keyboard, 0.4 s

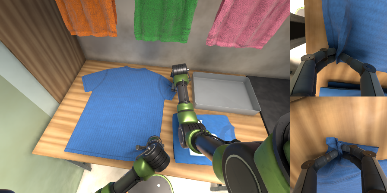R 206 758 615, 0 100 -2, -30 -2 -95, 8, tips 0 -10 139, 12 14 143, -12 16 143. L 43 758 181, 0 100 -2, 2 2 100, 8, tips 0 11 139, 12 -15 143, -12 -14 143. Base. Head -12 54. Camera 772, 0 81 58, 100 0 0

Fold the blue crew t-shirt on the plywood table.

R> a1 r1 s4 x2 thumb 0 -5 5 index 0 2 3 middle 0 3 3 L> w3 thumb 0 8 5 index 0 -4 3 middle 0 -4 3
